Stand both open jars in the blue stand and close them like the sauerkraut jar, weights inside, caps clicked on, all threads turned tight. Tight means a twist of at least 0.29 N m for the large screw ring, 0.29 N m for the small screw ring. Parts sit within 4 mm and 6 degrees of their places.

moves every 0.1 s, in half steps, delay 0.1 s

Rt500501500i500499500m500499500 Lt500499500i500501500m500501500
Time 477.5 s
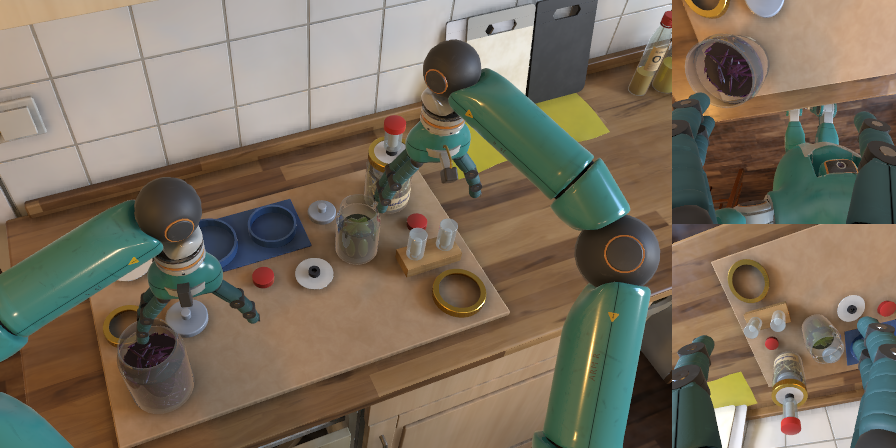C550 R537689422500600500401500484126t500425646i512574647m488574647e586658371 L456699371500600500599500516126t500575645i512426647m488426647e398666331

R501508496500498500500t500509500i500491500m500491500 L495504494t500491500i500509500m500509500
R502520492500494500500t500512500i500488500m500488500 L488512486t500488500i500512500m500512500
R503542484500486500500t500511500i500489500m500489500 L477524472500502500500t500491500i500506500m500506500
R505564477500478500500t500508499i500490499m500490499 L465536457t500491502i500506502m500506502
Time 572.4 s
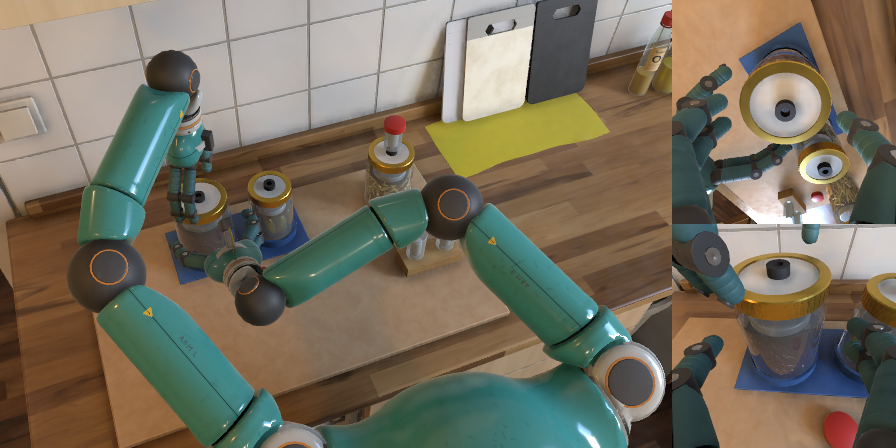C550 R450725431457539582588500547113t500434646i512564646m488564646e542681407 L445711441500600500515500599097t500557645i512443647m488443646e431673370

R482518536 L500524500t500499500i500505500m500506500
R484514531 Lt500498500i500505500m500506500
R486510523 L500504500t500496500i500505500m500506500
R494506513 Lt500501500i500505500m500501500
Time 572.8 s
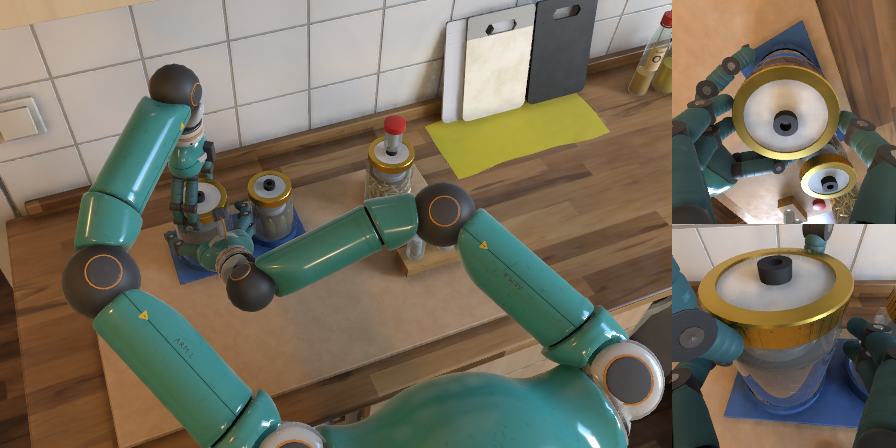C550 R446729439457539582589500547113t500434646i512564646m488564646e541686408 L445715441500600500515500599090t500556645i512449646m488450646e430674369

Li500505500
R500500500 Lt500494501m500505501
Lt500487501i500508501m500510501
Lt500482500i500512500m500513500
Lm500513500
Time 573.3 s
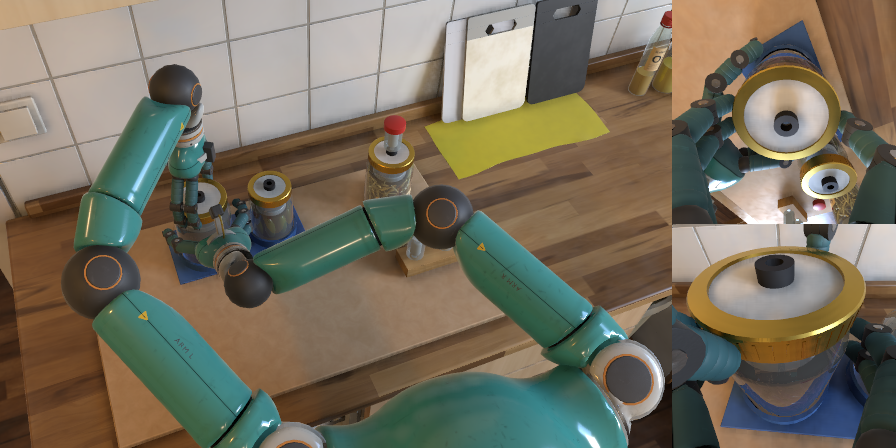C550 R446729439457539581588501547113t500434646i512564646m488564646e541686408 L445715441500600500515500599087t500554646i512451647m488451647e430674369

Rt500505499i500495500m500495500 L500500500t500479499i500517499m500517499
Rt500506499i500494500m500494500 L498494499t500466496i500527497m500527497
R500498500t500505500i500494500m500494500 L498488499t500458493i500533495m500534495
Rt500503500i500494500m500494500 L500482500i500534495
R500498500t500497500i500494500m500494500 L502478501t500457492i500535495m500535494
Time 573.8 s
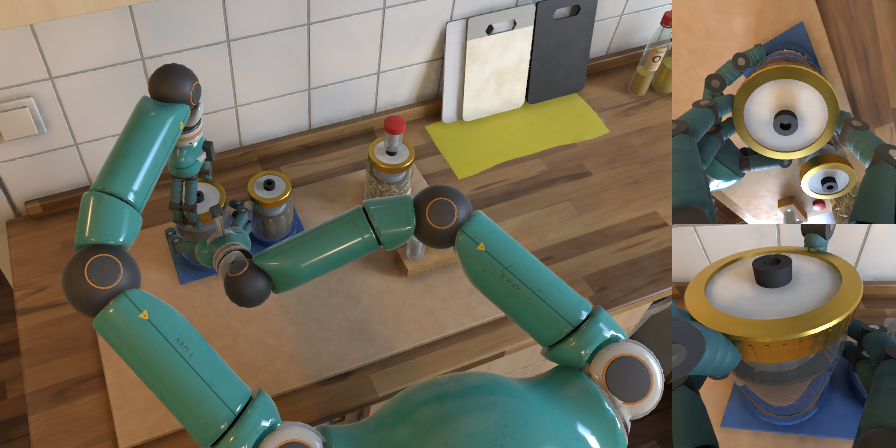C550 R445729439457539581588500547100t500440645i512557646m488556646e541686408 L444714441500600499515501599085t500553645i512452647m488452647e430674370

Rt500497500i500494500m500494500
Ri500494500m500494500
Ri500494500m500494500 L501484498
Rt500504500i500498500m500498500
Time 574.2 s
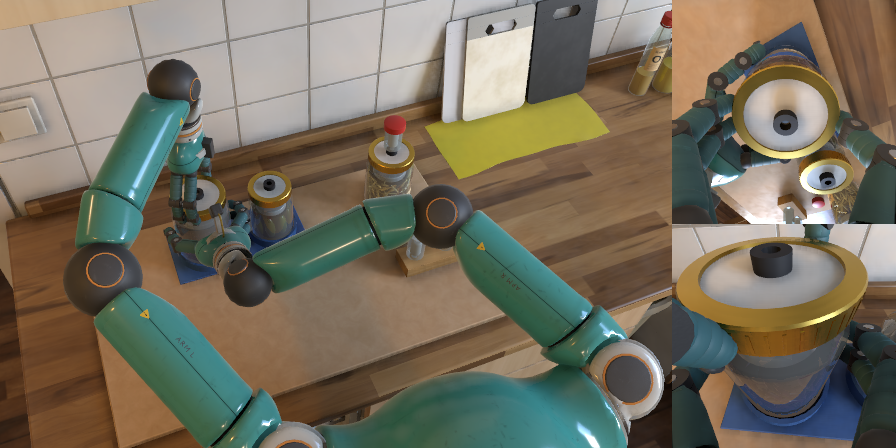C550 R446729440457539582589500547099t500436645i512552646m488552646e541686408 L444713441500600499515501599085t500553645i512451647m488452647e431674370

Rt500514501i500492501m500492501
Rt500529500i500481500m500481500
Rt500542497i500469497m500469497
Rt500543496i500466496m500466496
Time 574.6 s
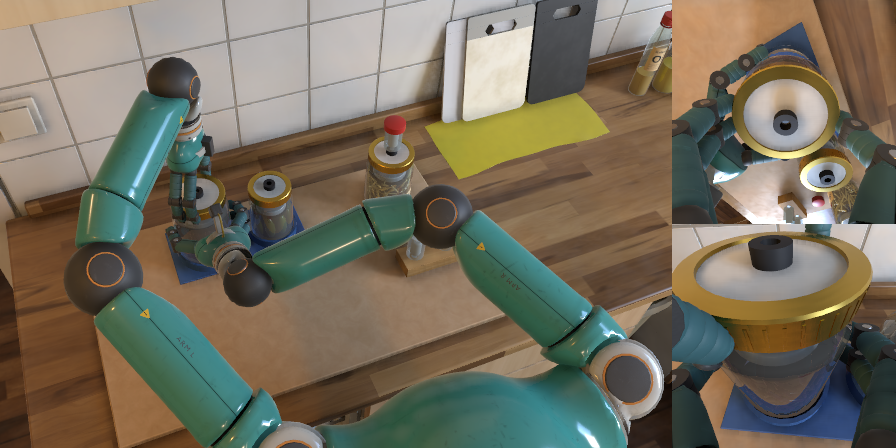C550 R445729440457539582589500547092t500442645i512551646m488551646e541686408 L444713441500600499515501599085t500553645i512451647m488452647e431673370

Rt500544494i500464495m500464495
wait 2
L500492500502504501500
L500492500502520501500
L501492498500536500500
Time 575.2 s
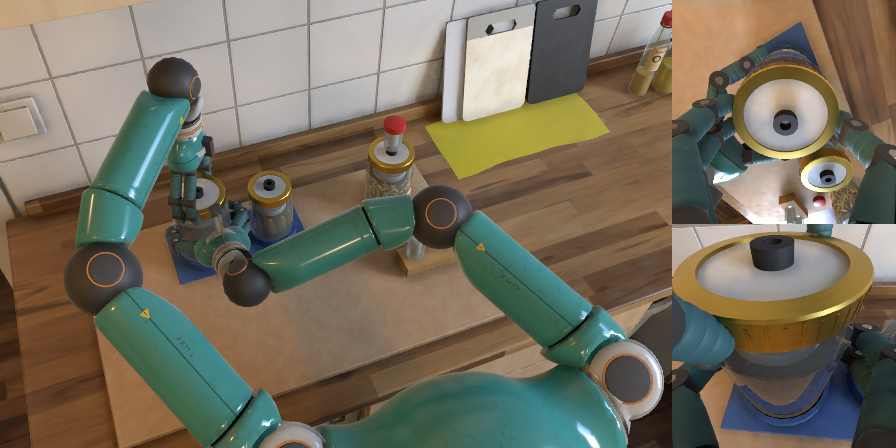C550 R445729440457539582589500546092t500442645i512551646m488551646e541686408 L444713441500600500521500598085t500553645i512451647m488452647e431674370

L501492498500546500500e501498498
L501490498502548501500e501496498
L503490499502546501500e499500497
L502492501501546498500e500504500
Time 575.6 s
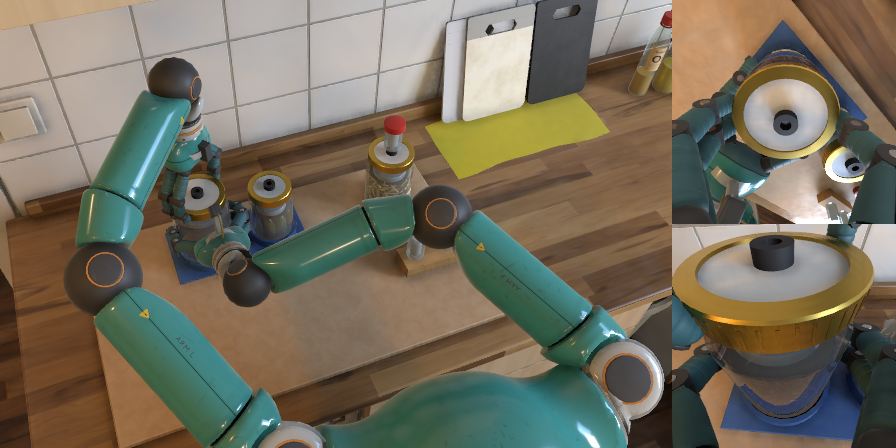C550 R445729440457539582589500546092t500442645i512551646m488551646e541686408 L444713441499600500553501585085t500553645i512451647m488452647e430674370

L500492500501548498500e500502500
L501492498500548500500e500502500
L501490498502548501500e499500497
L503490499503544499500e499500497
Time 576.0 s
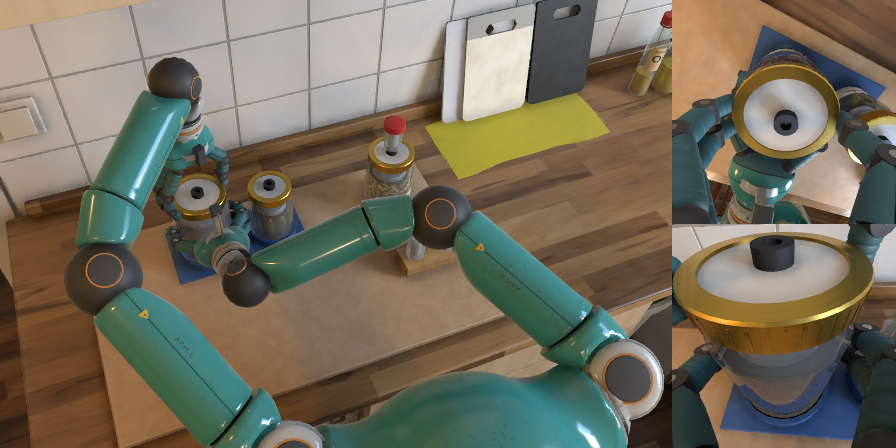C550 R446729440458539582589500546092t500442645i512551646m488551646e540686407 L444713441499600499579501562085t500553645i512452647m488452647e430675370

L501490498501530498500e499500496
hold
hold
hold
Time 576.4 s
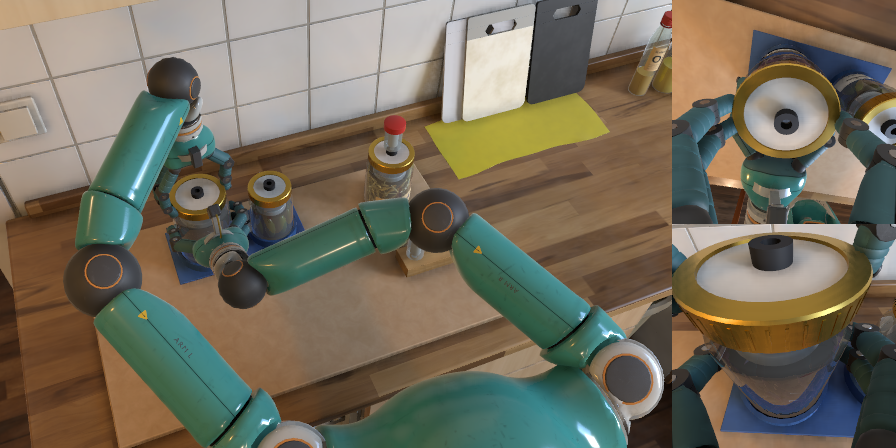C550 R446729440461539583590500543092t500441645i512551646m488551646e539686406 L444713441500600499584500554085t500553645i512451647m488452647e430675370

Rt500523501i500482500m500481500 L502492501502498501500
Rt500499500i500500501m500500501 L502492501502488501500
Rt500498500i500501500m500501500 L503490499500492500500
Rt500497500i500502500m500502500
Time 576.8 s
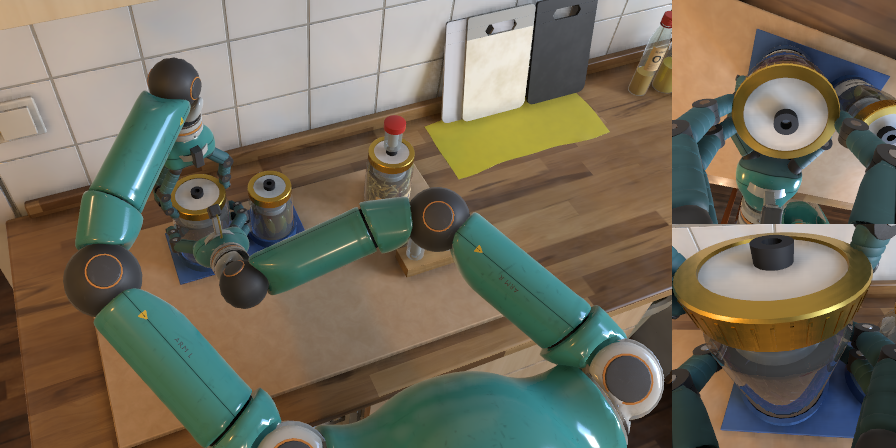C550 R446729440458539582589500545096t500439645i512553647m488553646e540686407 L444713441499600499580501560085t500553645i512451647m488452647e430675370

Rt500497500i500503500m500503500
Rt500495500i500507500m500507500
Rt500493500i500513500m500513500
Rt500496500i500509500m500509500
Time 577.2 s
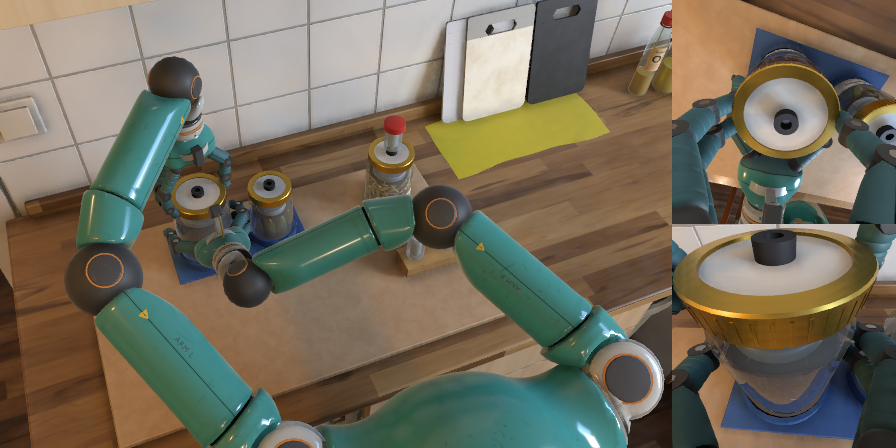C550 R445729439457539581588500547113t500433645i512563647m488563647e541686408 L445712441500600499581501559085t500553645i512452647m488452647e430675371

Rt500499500
Rt500502500
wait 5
R503496499
hold
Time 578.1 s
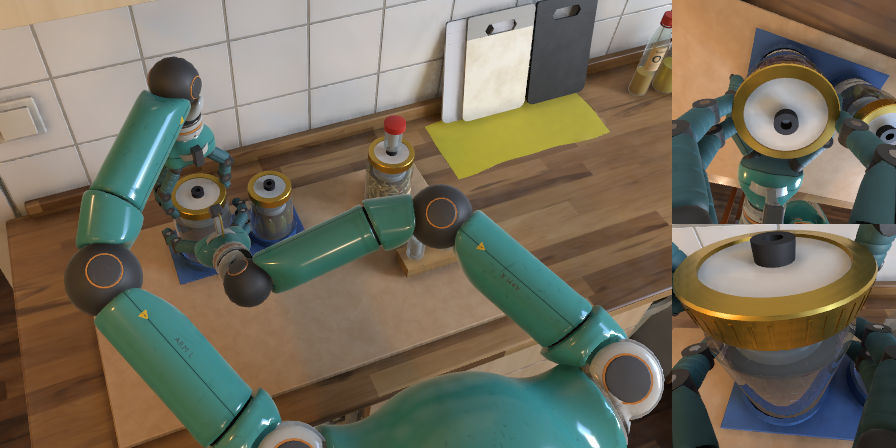C550 R446729440457539581588500547114t500434645i512565647m488565647e541686408 L445712441500600499581501559085t500553645i512452647m488452647e430675370

R501498498
hold
hold
R506496489 L501498498t500463495i500529496m500529496
R511490478 L503504499t500469497i500524497m500524497
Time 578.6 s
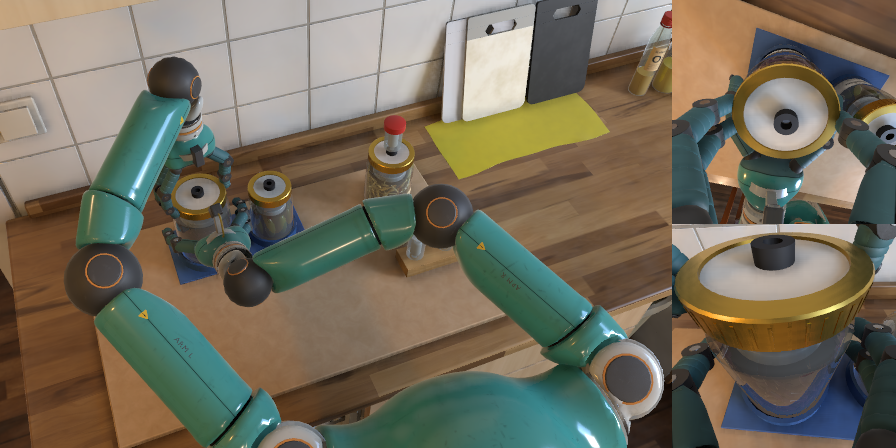C550 R446729439457539581588500547114t500434645i512565647m488565647e541685408 L445713441500600500581500559085t500553645i512451647m488452647e430675370

R519484468 L501506498t500473498i500521498m500522498
R520482464 L501504498t500475498i500519498m500520498
R517482468 L501500498t500477499i500518499m500518498
R514488475 Lt500479500
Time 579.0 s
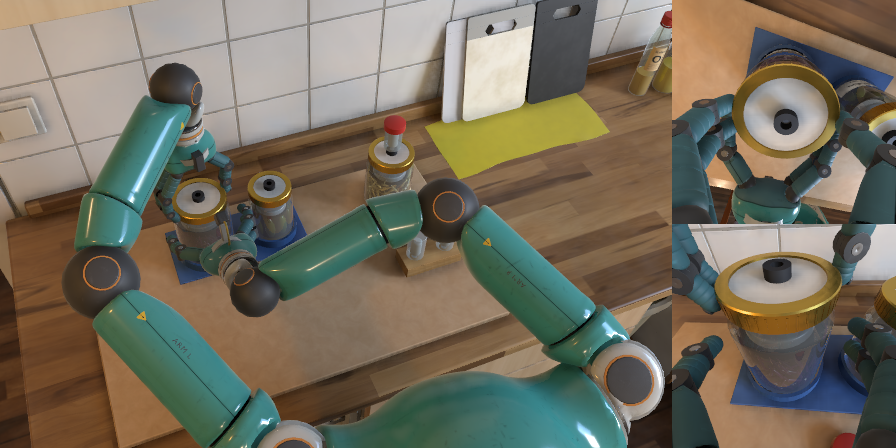C550 R449725432457539581588501547114t500434645i512565647m488565647e542681407 L445715441500600500581500559085t500554645i512451647m488452647e429676370

R509492486 Lt500480500i500517499m500517499
Lm500516499
Lt500480500i500516499
Lt500481500m500515499
L503500499t500486500i500512499m500511499
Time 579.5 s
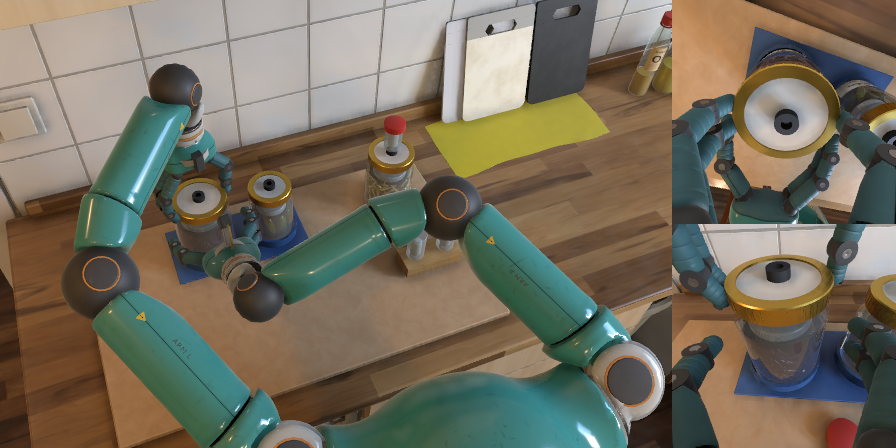C550 R450725430457539581588500547114t500434645i512565647m488565647e543680407 L445715441500600500581500559086t500554646i512451647m488452647e429676370

L503500499500502500500t500495500i500504500m500504500
L501500498500504500500t500501500i500499500m500499500
Lt500502500i500498500m500498500
Lt500503500i500497500m500497500
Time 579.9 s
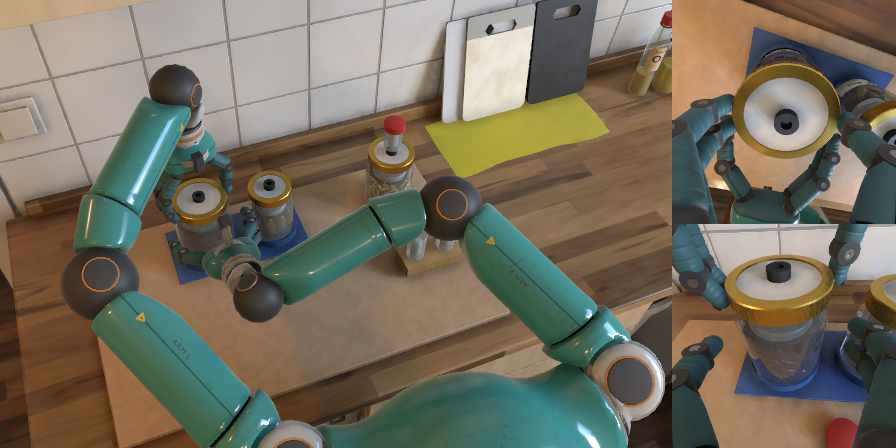C550 R451724430457539581588500547114t500434645i512565647m488565647e543680407 L445715441500600500582500558090t500556645i512449647m488450647e429676370

L500500500t500504500i500496500m500496500
Lt500509500i500489500m500489500
Lt500507500
Lt500504500i500493500
hold
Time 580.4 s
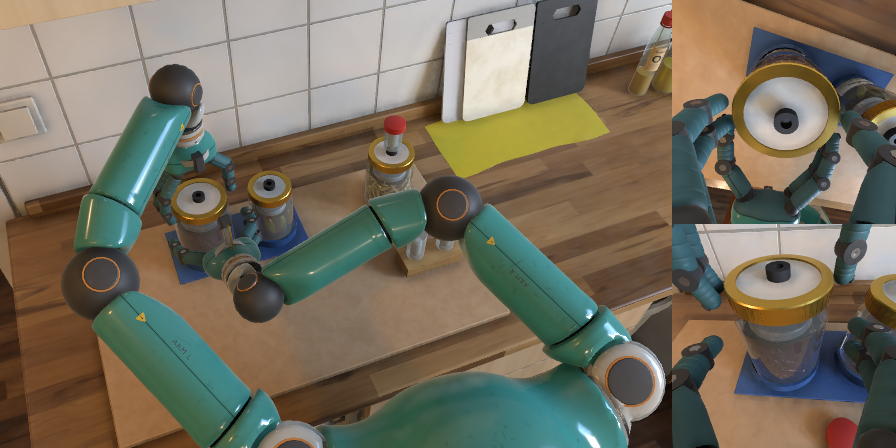C550 R451725430457539581588500547114t500434645i512565647m488565647e543680407 L445715441500600500582500558108t500564645i512439647m488440647e429676370

Lt500499500
Lm500499500
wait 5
L499500502
hold
hold
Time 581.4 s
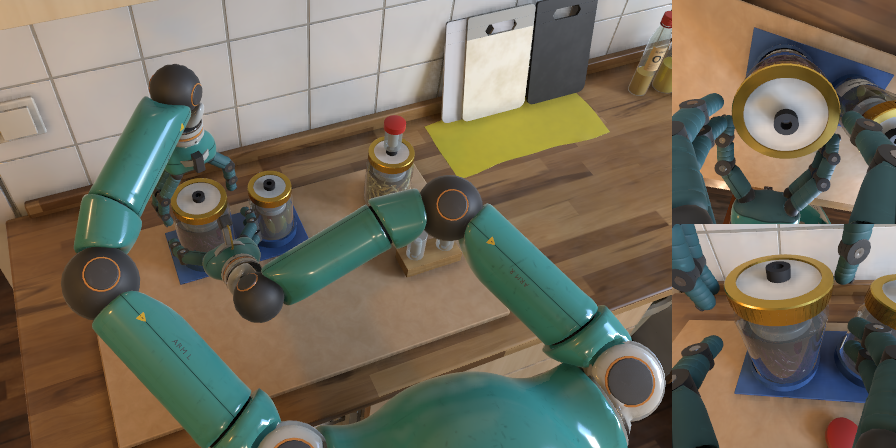C550 R451724430457539581588500547114t500434645i512565647m488565647e543680407 L445715441500600500582500558109t500563645i512438647m488438647e429676370

hold
R506494487t500505501i500493500m500495500 L500486500t500495500i500504500m500505500
R519488474498496499500i500490500 L500470500
R546488468497486497500i500495500m500495500e545462523 L506458502500490500500i500504500
R573492475495474496500t500503500i500495500m500495500 L513456504500474500500t500497500i500505500m500505500
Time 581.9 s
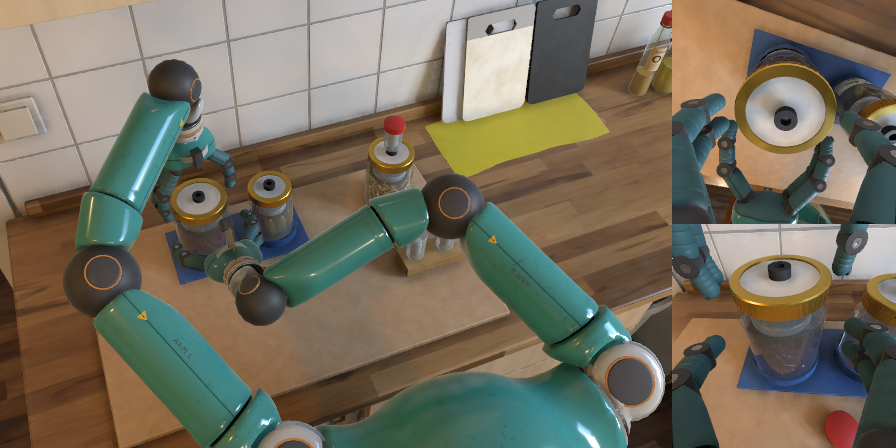C550 R453723426455539580587500549104t500438646i512558647m488561647e547676409 L444711441500600500581500559101t500559645i512441647m488442647e431674371

R594500496493466496500m500495500 L532468512500454500500
R601508520495464496500t500502500m500495500 L548486522499436502500t500498500i500504500
R597512544496462499500t500503500m500497500 L559500527499426502500t500497500
R587514561500462500500t500504500e660514564 L560506528500422500500t500501500i500501500e536486524
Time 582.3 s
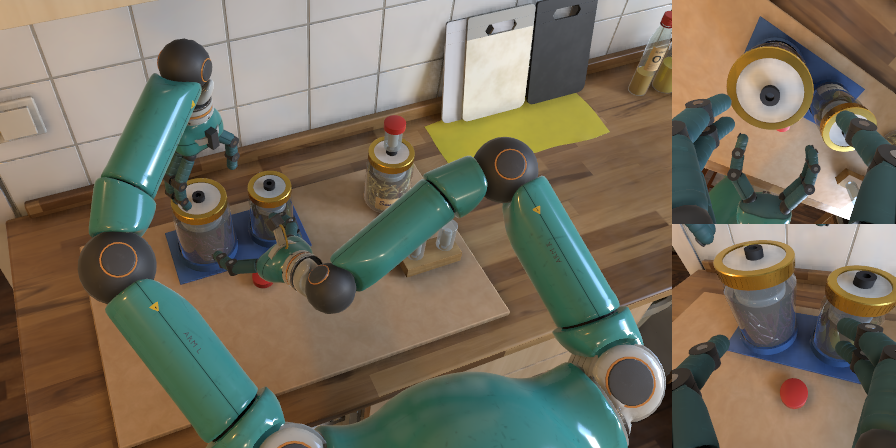C550 R475723428435543563570501572097t500441646i512555647m488555646e575672425 L454706445499600500547500588094t500557645i512446647m488446647e438671376

R575512574501462503500t500502500i500498500m500498500e656526545 L561510526500422500500t500497500i500504500m500505500e537486522
R562510576503466505500t500506501i500494501m500494501e641534530 L559512525500422500500t500498500i500501500m500501500
R544508560503474505500t500501500i500498500m500498500 L557516525500422500500t500494500i500504500m500504500
R527504540503482503500i500501500m500501500 L555516524500426500500t500499500i500499500m500498500
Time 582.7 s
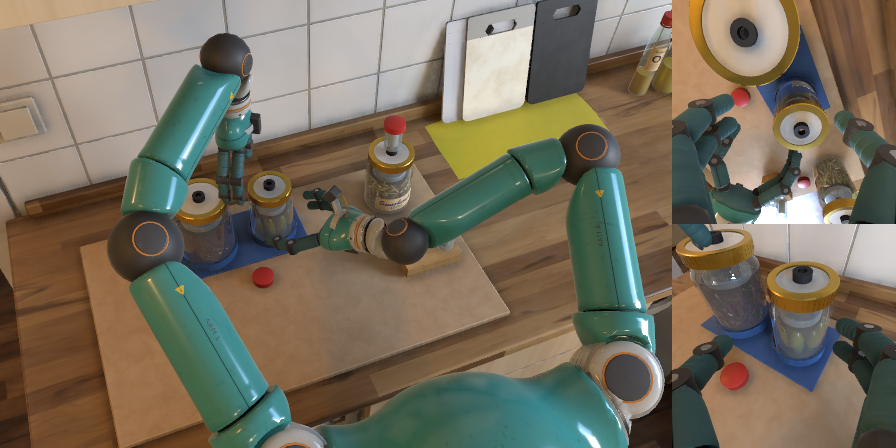C550 R488725441421540547552501586090t500445646i512552647m488552647e604678432 L466708450500600500497500600090t500555645i512448647m488448647e446669381

R510500520 L541510517500444500500
L526506510501462498500t500502500
L511504504501482498500
R500500500m500501500 L504502501500494500500
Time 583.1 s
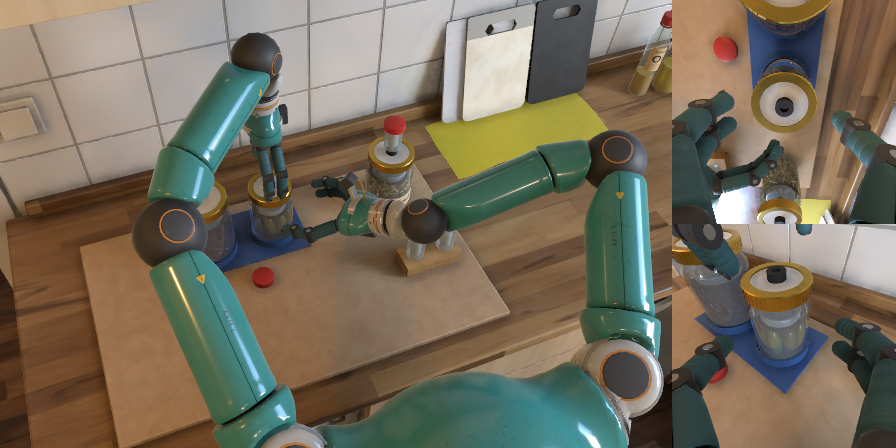C550 R490725445418539543547500588093t500444646i512554647m488554647e608680432 L474710453500600500461500592090t500554645i512447647m488447647e450669384

hold
hold
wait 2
R498500499
R497502501
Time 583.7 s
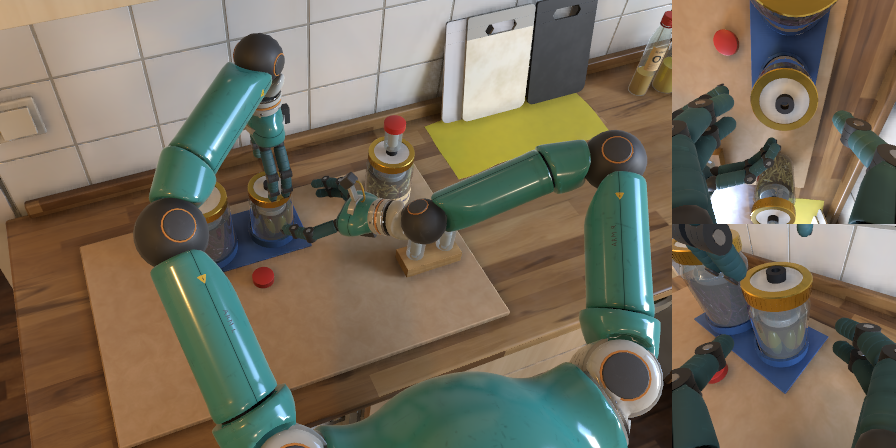C550 R490725445419539543547500588093t500444646i512554647m488554647e607680432 L474710453500600500460500592091t500554645i512447647m488447647e450669384

hold
hold
hold
R486504504 L500514500t500494500i500505500m500505500
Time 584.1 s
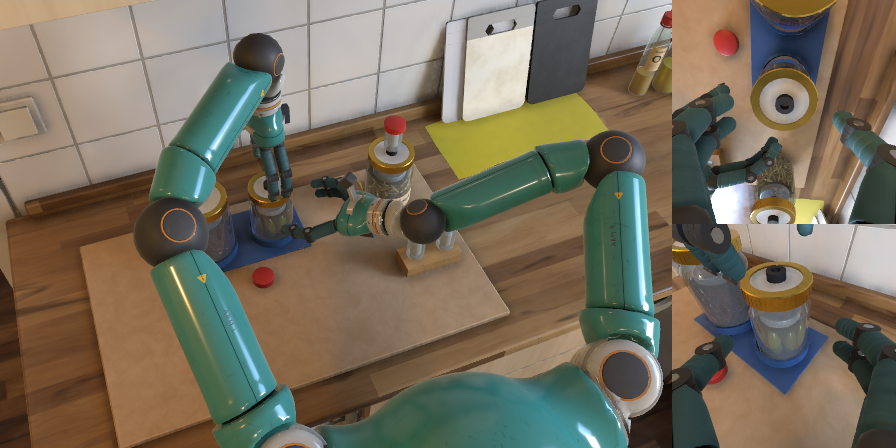C550 R489726445419539543547500588093t500444646i512554647m488554647e607680432 L474711453500600500460500592091t500554645i512447647m488447647e450669384

R474508509 L501528498
R462514513 L498536499m500505500
R457516518 L500536500i500505500m500505500
R458518518 L500532500i500505500m500505500
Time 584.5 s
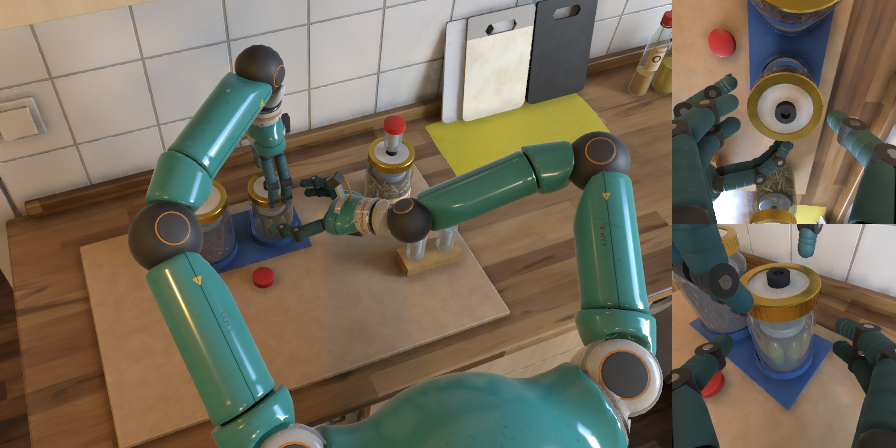C550 R482728448419539543547500588093t500444646i512554647m488554647e600683434 L474717453500600500460500592080t500549645i512452647m488452647e447671384

R465518518e463510503 L500524500t500499500i500505500m500505500
R470514516 L500514500t500497500i500505500m500505500
R475510513 Lt500496500i500505500m500505500
R487508508 Li500505500m500505500
